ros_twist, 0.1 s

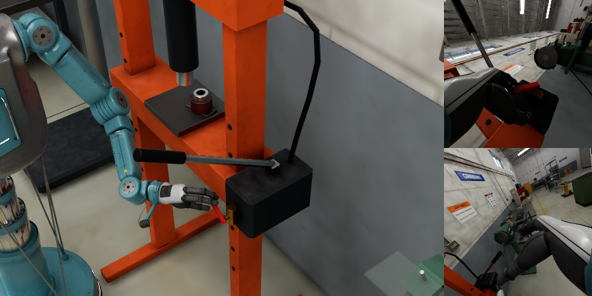R 410 -41 1463, 22 91 -36, 97 -24 0, 96, tips 15 -12 123, 21 106 124, 4 106 125. L 556 434 924, 56 74 -37, -56 0 -83, 61, tips 15 -11 124, 22 -92 125, 4 -82 125. Camera 1538 -184 2135, -62 42 -66, 58 81 -3

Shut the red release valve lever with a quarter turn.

right_twist: {linear: {x: 0.000, y: 0.000, z: 0.000}, angular: {x: 0.00, y: 0.00, z: 0.00}}
right_gripper: {position: 0.096}
right_thumb: {thumb_x: 0.000, thumb_y: 0.000, thumb_z: 0.000}
right_index: {index_x: 0.000, index_y: 0.000, index_z: 0.000}
right_middle: {middle_x: 0.000, middle_y: 0.000, middle_z: 0.000}
left_twist: {linear: {x: 0.001, y: -0.006, z: -0.060}, angular: {x: -0.03, y: -0.13, z: -0.02}}
left_gripper: {position: 0.045}
left_thumb: {thumb_x: 0.000, thumb_y: 0.000, thumb_z: 0.000}
left_index: {index_x: -0.004, index_y: 0.023, index_z: 0.001}
left_middle: {middle_x: -0.001, middle_y: 0.003, middle_z: 0.010}
